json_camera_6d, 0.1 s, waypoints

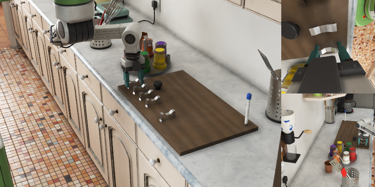R -29 -50 1909, 4 87 49, -90 24 -36, 59. Base. Camera 1824, -3 -87 -49
{"arm": {"position": [-0.029, -0.050, 1.909], "rotation": [0.435, 0.430, -0.791, -0.900, 0.245, -0.362], "gripper": 0.059}, "base": [0.000, 0.000, 0.000]}

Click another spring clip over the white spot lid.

{"arm": {"position": [-0.029, -0.050, 1.909], "rotation": [0.421, 0.434, -0.796, -0.906, 0.233, -0.353], "gripper": 0.050}, "base": [0.000, 0.000, 0.000]}
